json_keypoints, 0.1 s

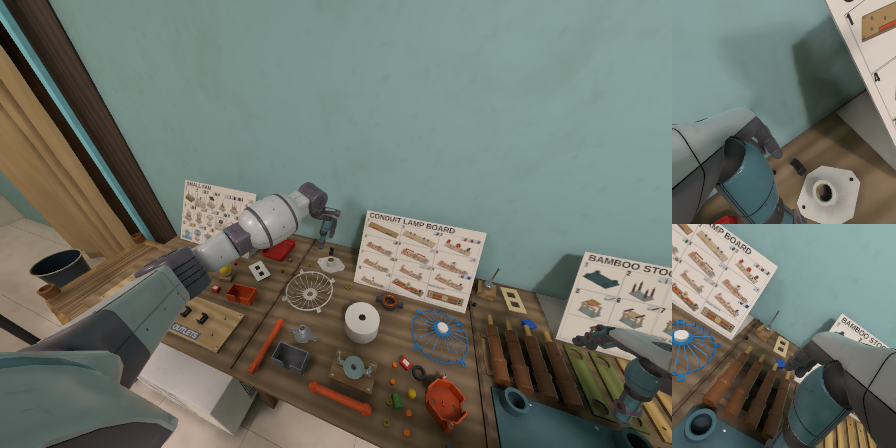R 489 -429 1020, 0 -1 -100, 100 0 0, 119, tips 21 -14 152, 30 130 154, 6 130 154. L 807 313 921, -20 2 -98, -98 5 20, 56, tips 21 -5 153, 21 -109 155, 8 -54 93. Base. Camera 127 29 1551, 76 27 -60, 34 -94 0
{"right": {"points": [489.1, -428.7, 1140.5, 419.9, -429.3, 1020.3, 558.9, -429.5, 1020.7], "thumb": [21.3, -13.6, 151.9], "index": [29.9, 129.6, 153.6], "middle": [5.7, 130.3, 154.5]}, "left": {"points": [830.9, 310.2, 1038.6, 769.8, 314.7, 928.7, 844.0, 311.1, 913.5], "thumb": [21.3, -5.2, 153.4], "index": [21.1, -108.6, 154.6], "middle": [8.3, -54.2, 93.1]}, "base": [0.0, 0.0, 0.000]}

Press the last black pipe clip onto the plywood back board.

{"right": {"thumb": [21.2, -13.5, 151.9], "index": [30.0, 129.5, 153.6], "middle": [5.7, 130.2, 154.5]}, "left": {"points": [830.5, 312.4, 1036.0, 778.5, 315.3, 923.6, 839.1, 313.5, 912.4], "thumb": [21.3, -16.2, 153.4], "index": [21.1, -97.6, 154.6], "middle": [8.3, -54.2, 93.4]}, "base": [-0.2, 0.2, 0.000]}
